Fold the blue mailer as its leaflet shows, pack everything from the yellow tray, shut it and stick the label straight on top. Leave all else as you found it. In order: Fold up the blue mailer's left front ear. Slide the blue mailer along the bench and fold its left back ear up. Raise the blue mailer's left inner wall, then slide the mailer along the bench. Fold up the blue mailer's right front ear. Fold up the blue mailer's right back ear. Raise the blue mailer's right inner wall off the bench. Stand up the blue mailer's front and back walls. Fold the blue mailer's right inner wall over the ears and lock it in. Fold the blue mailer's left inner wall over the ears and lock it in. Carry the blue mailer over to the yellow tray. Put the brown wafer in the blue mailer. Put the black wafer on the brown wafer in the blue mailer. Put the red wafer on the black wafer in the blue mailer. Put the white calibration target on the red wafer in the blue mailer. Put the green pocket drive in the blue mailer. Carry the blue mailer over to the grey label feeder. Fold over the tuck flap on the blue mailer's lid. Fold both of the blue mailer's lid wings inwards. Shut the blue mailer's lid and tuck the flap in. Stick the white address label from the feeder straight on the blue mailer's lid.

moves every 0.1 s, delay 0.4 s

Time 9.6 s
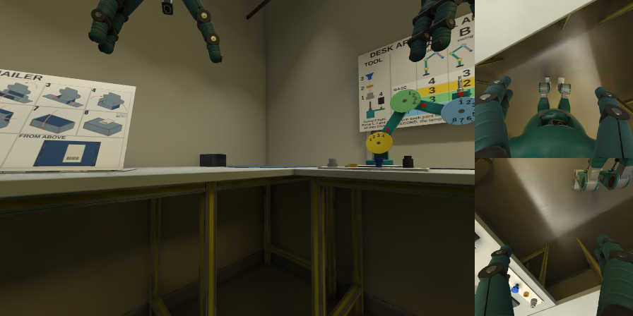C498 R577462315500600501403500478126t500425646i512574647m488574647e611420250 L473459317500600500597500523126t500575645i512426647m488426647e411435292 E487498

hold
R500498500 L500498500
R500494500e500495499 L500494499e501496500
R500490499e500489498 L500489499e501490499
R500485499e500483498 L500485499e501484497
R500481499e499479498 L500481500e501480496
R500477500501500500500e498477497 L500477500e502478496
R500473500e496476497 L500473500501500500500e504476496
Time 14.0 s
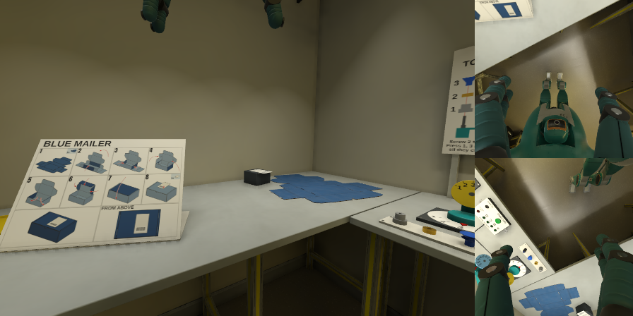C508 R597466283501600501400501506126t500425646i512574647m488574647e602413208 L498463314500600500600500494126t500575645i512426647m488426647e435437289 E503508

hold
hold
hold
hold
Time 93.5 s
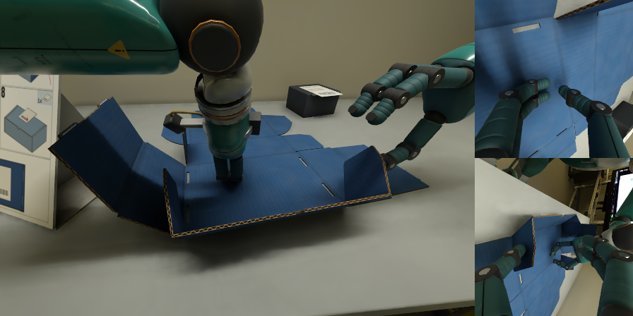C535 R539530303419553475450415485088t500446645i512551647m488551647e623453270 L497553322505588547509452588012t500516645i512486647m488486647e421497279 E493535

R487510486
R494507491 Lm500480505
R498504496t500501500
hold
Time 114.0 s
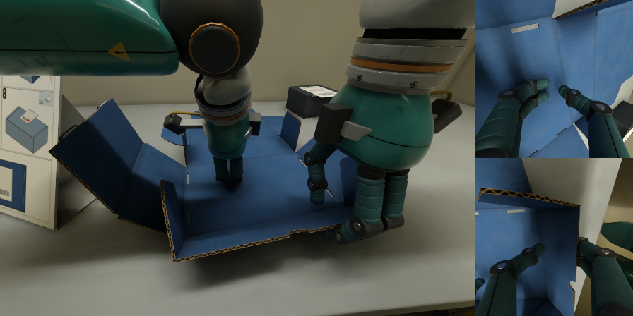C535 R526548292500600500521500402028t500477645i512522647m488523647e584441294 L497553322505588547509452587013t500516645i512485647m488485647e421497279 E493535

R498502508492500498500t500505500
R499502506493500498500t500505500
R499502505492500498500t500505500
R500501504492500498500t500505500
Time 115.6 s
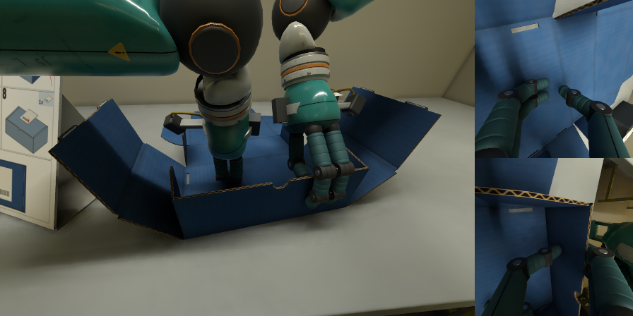C535 R525550300510588454520453414000t500503639i512517645m488517645e575457300 L497553322505588547509452587013t500516645i512485647m488485647e421497279 E493535

Li500482504
hold
Le501499502
Re497500501 L500511499i500482505e502484507
Rt500507496i500483493m500483493 Le504471511
Lm500481505e507464512
L500511499499500500500e510464511
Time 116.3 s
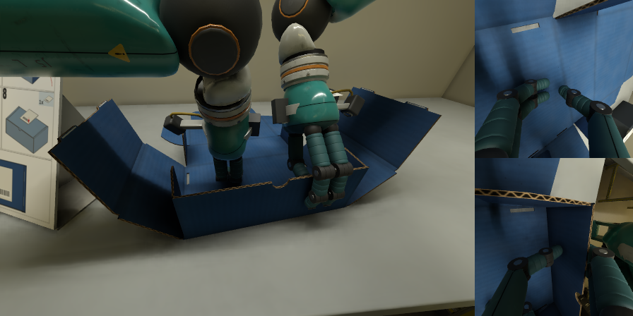C535 R525550300510588454520453414000t500504639i512518645m488518645e575457301 L497553322505588547509452588013t500516645i512486646m488486646e421497279 E493535

Le514464509
L501511498e517465507
Le521465505
Li500483505e524467504
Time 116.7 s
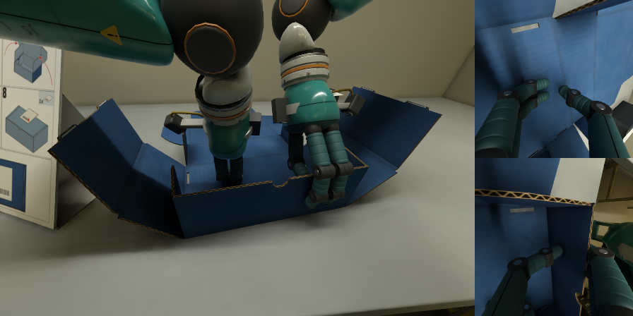C535 R525550300510588454520453414000t500504639i512517645m488517645e575456301 L497553322505588547509452587013t500516645i512485646m488486646e423484283 E493535

Rt500506497 Le527469502
Le530471500
L502512498i500483505e533472498
Le535476496
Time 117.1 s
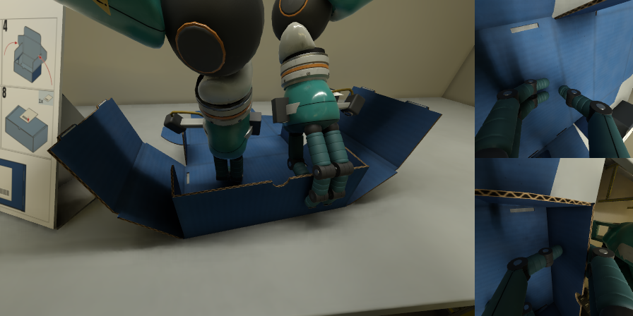C535 R525550300510588454520453414000t500504639i512517645m488517645e575456301 L497553322505588548509452587014t500516645i512485646m488485646e429467286 E493535

Le529484496
L501511499i500483505
hold
Rt500506498i500483493m500483493
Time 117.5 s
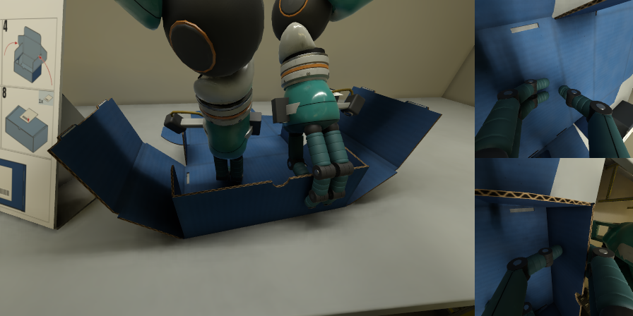C535 R525550300510588454520453414000t500504639i512517645m488517645e575456301 L497553322504588547509452587013t500516645i512485647m488485647e441451286 E493535

hold
Lt500502500i500481504m500480504
R500507500 L502503499t500508500i500474503m500472503
R500509500 L501490499499501500500i500473502m500471502e500489497
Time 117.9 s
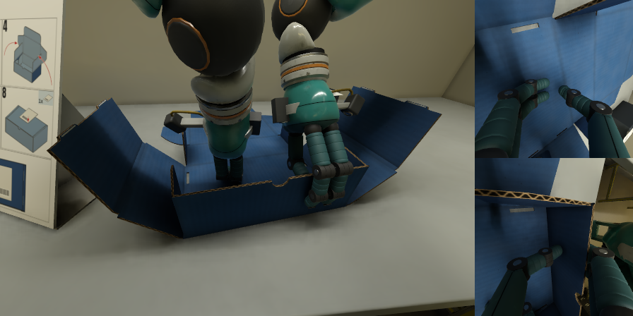C535 R525549300510588454520453414000t500504639i512517645m488517645e575456301 L497553322504588547509453588013t500516645i512485647m488485647e448444284 E493535

Rt500510495i500485495m500485495 L496482499497509502500t500505500i500475501m500473501e495477493
L488478503494519505500m500484500
R501508499 L485477506492523506500i500509499m500509499
L485480506492523506500i500517498m500518498
L486482506492523507500i500517498m500518498e469497497
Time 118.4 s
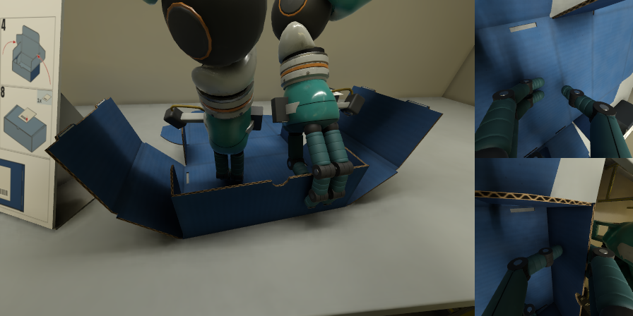C535 R524549300510588454520453414000t500505639i512518645m488518645e574456301 L497550322505588546510453588033t500522645i512471649m488471649e448442283 E493535

L485482506492524507500e457514502
L482484507491525507500e458518502
L478488510491527507500m500502500
L477493512491527508500
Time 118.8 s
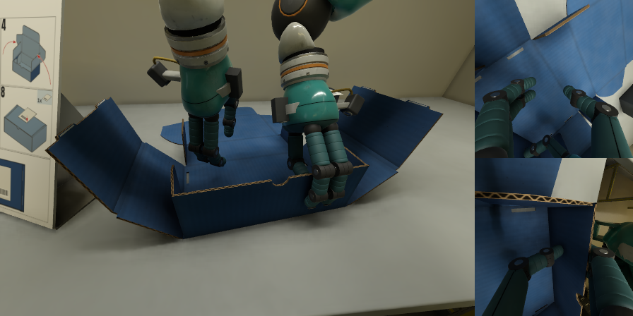C535 R524550300510588454520453414000t500506638i512518646m488518646e574456301 L492541323510593536540464584039t500524645i512468648m488467648e442431279 E493535

L476499513491527508500
L476506514491527507500
L476510514491528507500
L479510512492525507500
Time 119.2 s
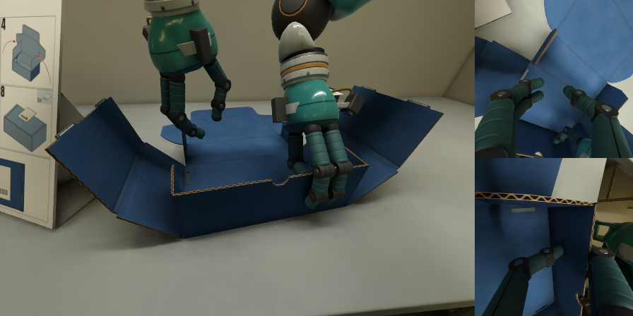C535 R524549300510588454520453414000t500506638i512518646m488518646e575456301 L484533326510597520572479567030t500524645i512477647m488477647e425437280 E493535

L488507508496515504500
hold
hold
hold
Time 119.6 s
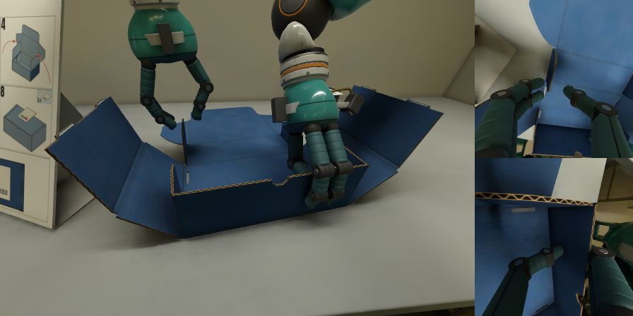C535 R524549300510588454520453414000t500506638i512519646m488518646e575456301 L473534331504600504594495534029t500524645i512477647m488477647e422445282 E493535

hold
hold
L499502500
hold
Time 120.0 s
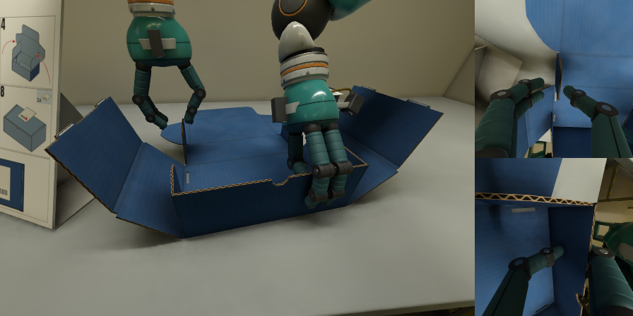C535 R524550300510588454520453414000t500506638i512519646m488518646e574456301 L470535333500600500598500521029t500524645i512477647m488477647e423448283 E493535

hold
L500503500t500499500i500501500m500501500
R501508498 L500511500t500495500i500505500m500506500
R501509498 L500519501i500505500
L500521501t500495500i500505500m500506500
R501509498 L500517501t500495500i500505500m500506500
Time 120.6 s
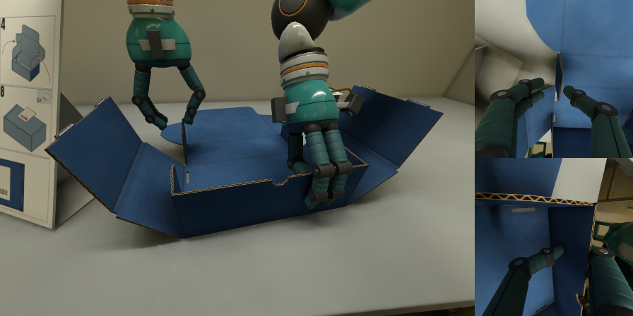C535 R524550300510588454520453414000t500506638i512519646m488518646e574456301 L470536333500600500598500522029t500524645i512477647m488477647e422448283 E493535

L500511500t500495500i500505500m500506500
L500505501t500495500i500505500m500506500
L500502501t500495500i500505500m500506500
Lt500495500i500505500m500506500
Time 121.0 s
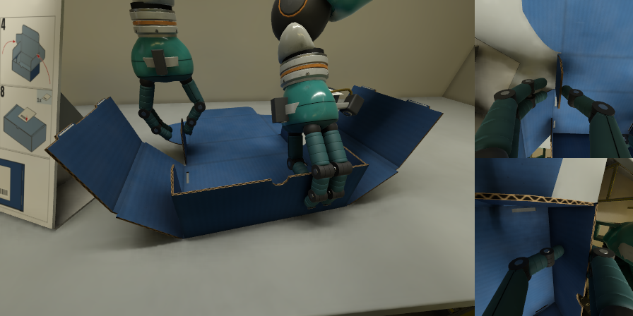C535 R524550300510588454520453414000t500506638i512519646m488519646e574456301 L470542333500600500598500522019t500519645i512482647m488483647e423452284 E493535

Lt500495500i500505500m500506500
Lt500495500i500506500
Lt500500499i500506500m500501499
Lt500491496i500506497m500509496
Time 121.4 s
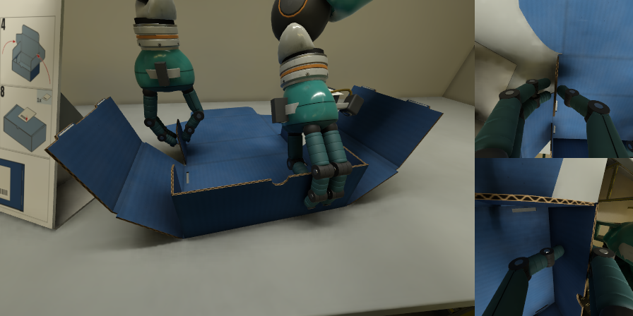C535 R524550300510588454520453414000t500506638i512519646m488519646e574456301 L470545333500600500598500522007t500513645i512488647m488489647e423454284 E493535

Lt500482490i500512493m500515492
L500501500501500501500t500476486i500516491m500520490
L501499497506500502500m500519490
L502497493513500503500
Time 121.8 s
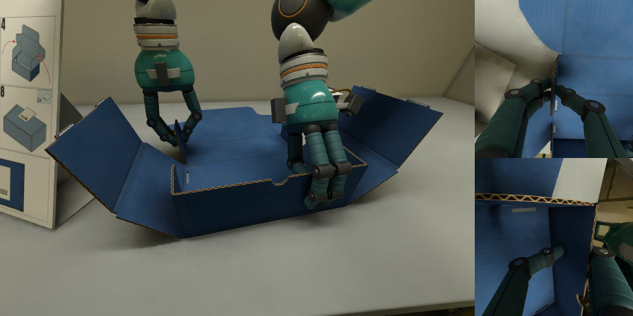C535 R524550300510588454520453414000t500506638i512519646m488519646e574456301 L470545333500600500598500522000t500510646i512492648m488493648e423454284 E493535

L503496490517500504500e502470493
L503497489518500504500
L503499488518500504500
L503502488518500504500
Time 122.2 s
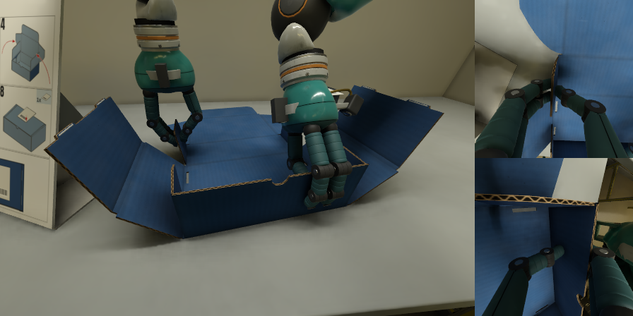C535 R524550300510588454520453414000t500507638i512519646m488519646e574456301 L470545333499600504598500522000t500508645i512494646m488494647e423452284 E493535

L504502488519500504500
L504503488519500504500
L504504488519500504500i500517491m500518492
L504506488518500504500
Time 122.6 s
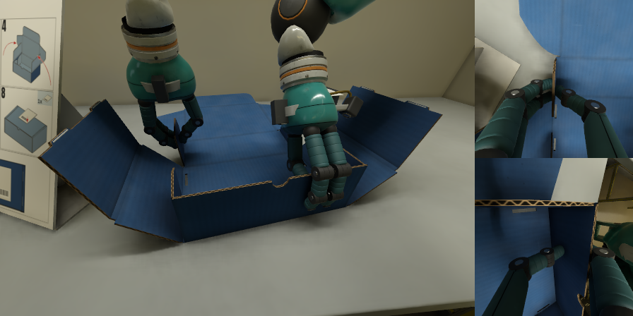C535 R524550300510588454520453414000t500507638i512519646m488519646e574457301 L470544329493595530598501522000t500508645i512493646m488495646e425441281 E493535

L504508488516500503500
L504509488513500502500
L504510487
L504511486500501500500
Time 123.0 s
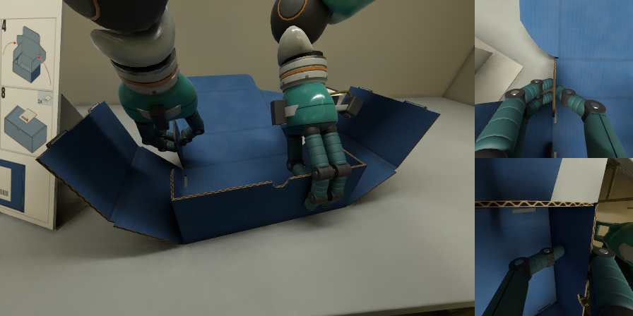C535 R524550300510588454520453414000t500507638i512519646m488519646e574457301 L471544325487582555598501522000t500508645i512493646m488495646e431439281 E493535

L503514485495501500500
L503516484492500499500
L503517485491500499500m500520490
L502517487492500499500e501506502
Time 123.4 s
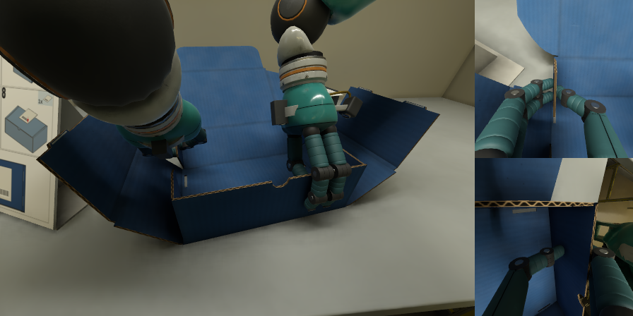C535 R524550300510588454520453414000t500507638i512519646m488519646e574457301 L473544321485570570598500522000t500508644i512494646m488494646e436444284 E493535

L502516489494500499500
L501513492
L501509495
hold
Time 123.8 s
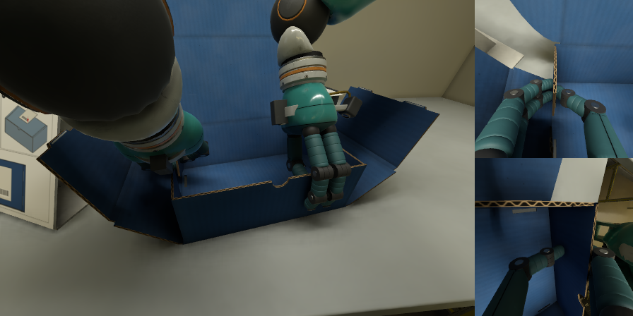C535 R524550300510588454520453414000t500507637i512519646m488519646e574457301 L474547315486574565598500521000t500507644i512493645m488493647e436445284 E493535

L500505498
hold
hold
L500505498499500500500
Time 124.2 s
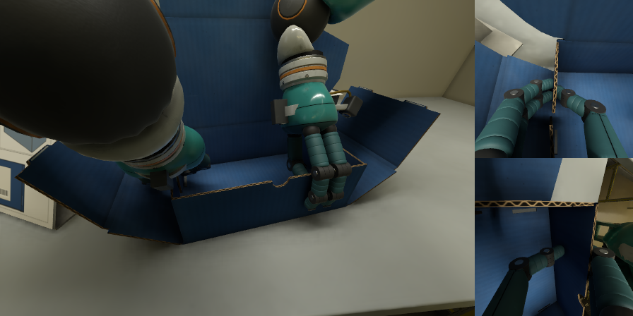C535 R524550300510588454520453414000t500507637i512519646m488519646e574457301 L475551311486577563598500521000t500507644i512493645m488493648e437447285 E493535

L500505498500500501500
L500506498502500501500
L500507498504500501500t500479488i500516492m500521488
L500507498505500502500
L500507498504500502500
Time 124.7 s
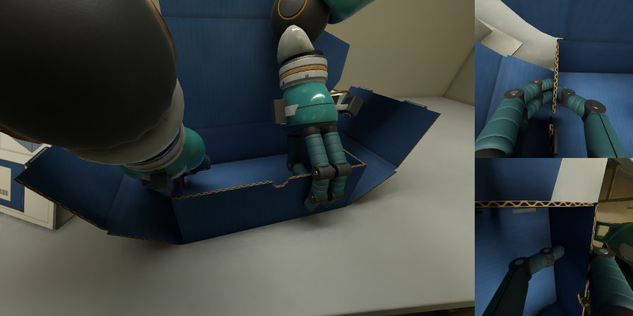C535 R524550300510588454520453414000t500507638i512519646m488519646e574457301 L475551311486576563598500522000t500507644i512494645m488493648e437448285 E493535

L500508498503500501500
L500508498503500501500
hold
hold
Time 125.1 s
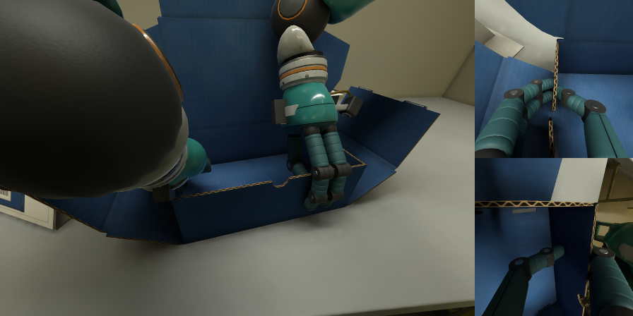C535 R524550300510588454520453414000t500507638i512519646m488519646e574457301 L475551311485570569598500521000t500507644i512493645m488493647e440451286 E493535

hold
L500509498
L500510498
hold
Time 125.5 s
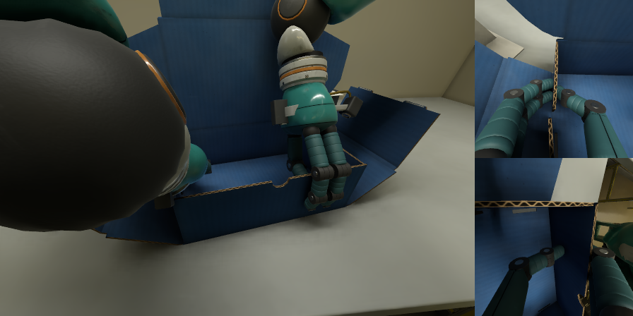C535 R524550300510588454520453414000t500507638i512519646m488519646e574457301 L475551311484568571598500521000t500507644i512493645m488493647e441452286 E493535

L500511499
hold
hold
hold
R501507499501501500500t500503498i500491497m500491497
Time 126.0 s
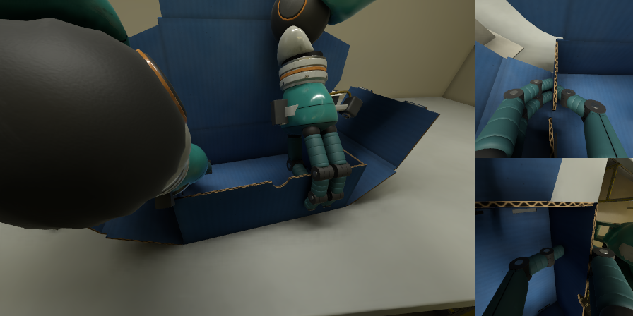C535 R524550300510588454520453414000t500507638i512519646m488519646e574457301 L475551311485568571598500521000t500507644i512493645m488493647e441452286 E493535

R501506498502501500500t500499500i500499500m500499500
R501505498503501500500t500498500i500501500m500501500
R501502497504500501500t500496501i500502500m500502500
R502497497506500501500t500495502i500503500m500503500
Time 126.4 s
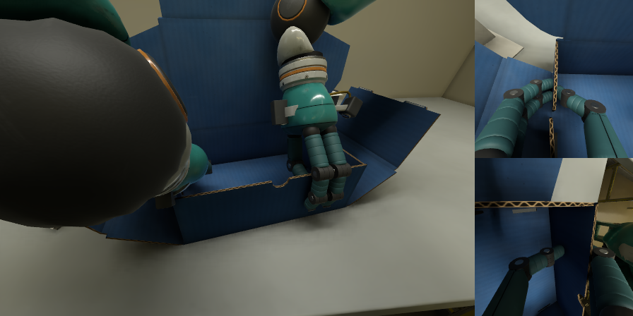C535 R524550300510588454520453414000t500507637i512519646m488520646e574457301 L475551311485569571598500521000t500507644i512493645m488493647e441452286 E493535

R502492497507500501500t500484505i500508500m500508500 L499511499
R501480496507500502500t500471506i500516500m500516500
R501467497508500502500t500457505i500523500m500522500
R501457497509500502500t500462503i500526500m500526500
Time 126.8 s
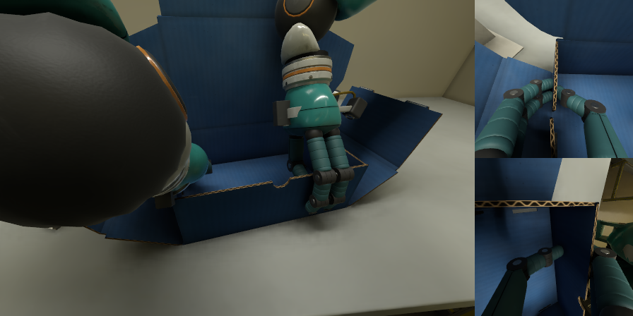C535 R524550300509591459520458412000t500505637i512521646m488522646e575456300 L475551311485569571598500521000t500507644i512493645m488493647e441452286 E493535

R504454495509499503500t500472501i500522500m500522500
R515459491509491507500i500511500m500511500
R527468488511482510500i500502500m500502500e548477467
R535474489512478512500i500497500m500496500e557486459 L499512499
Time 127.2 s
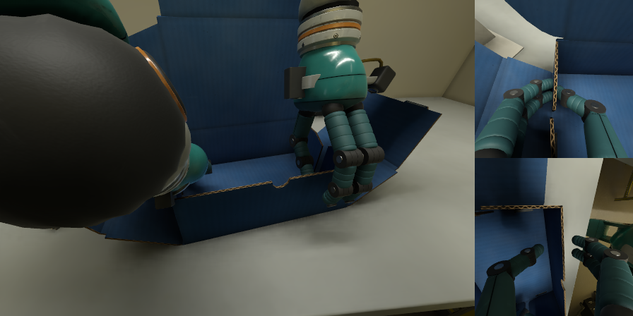C535 R525539298506595470521470407055t500468645i512540647m488540647e580446297 L475551311485569571598500521000t500507644i512493645m488493647e441452286 E493535

R537478492511477513500e560498453
R541485498511477513500e560509447
R544492504512477512500
R545497508512477512500i500499500
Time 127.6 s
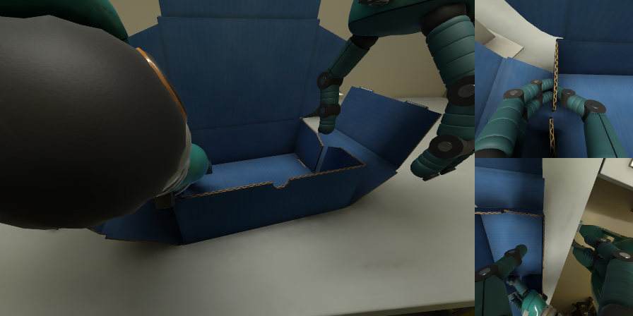C535 R533522294498599487540489409089t500449645i512555647m488555647e596433286 L475551311485569571598500521000t500507644i512493645m488493647e441452286 E493535

R545499509512477513500t500499501
R545499510512478513500
R544501512512478512500
R538506519512477512500
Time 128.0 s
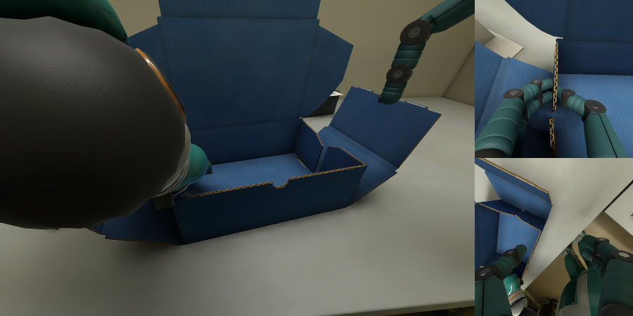C535 R551516294481598502569515429087t500448645i512552647m488552647e622436263 L475551311485569571598500521000t500507644i512493645m488493647e441452286 E493535

R530511525512477512500
R517517532512478512500
R504523537513478512500
R496526539513477512500
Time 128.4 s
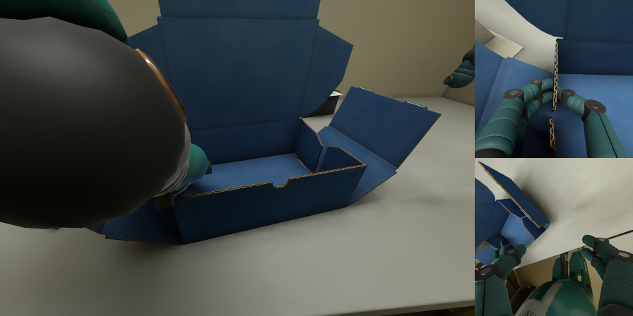C535 R570516299460591509582540460087t500447646i512552647m488552647e636445237 L475551311485569571598500521000t500507644i512493645m488493647e441452286 E493535

R494526540513477512500
R494526540513478512500
R494527538513479512500
R495531524509486508500
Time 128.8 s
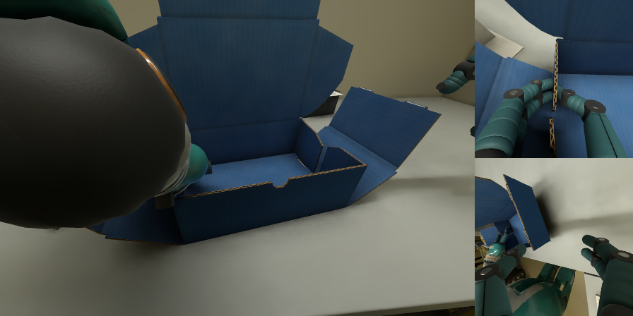C535 R575524313441580508580559497087t500447646i512552647m488552647e635445242 L475551311485569571598500521000t500507644i512493645m488493647e441452286 E493535

R495534508504495504500
R483523497500499505500 L499511499
R468508491498498508500e495508508
R458500489497497511500
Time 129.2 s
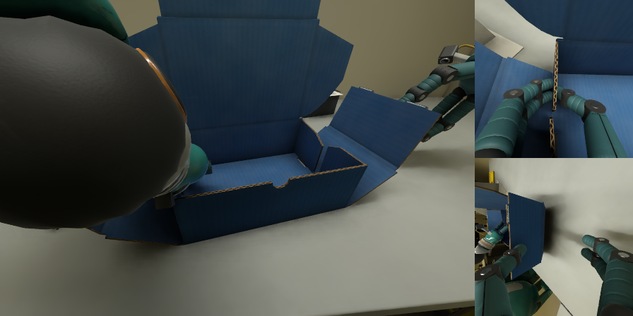C535 R573535329427568500564570532087t500447646i512552647m488552647e626453265 L475551311485569571598500521000t500507644i512493645m488493647e441452286 E493535

R454499489497496514500
R457499489496496515500
R461497490496496515500
R466495492497497513500t500500499e491514509
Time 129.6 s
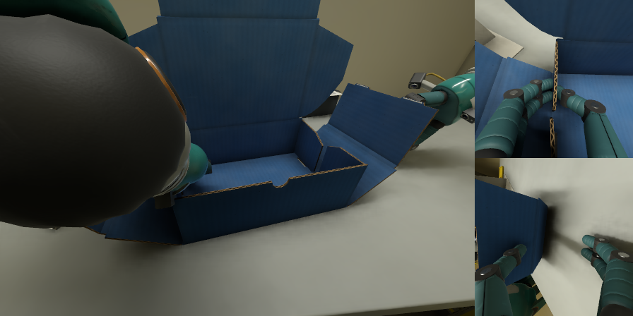C535 R562543327420560496555576535087t500447646i512552647m488552647e623461272 L475551311485569571598500521000t500507644i512493645m488493647e441452286 E493535

R473495494497498511500
R480497496498498507500 L499511499
R485501498
R491501499
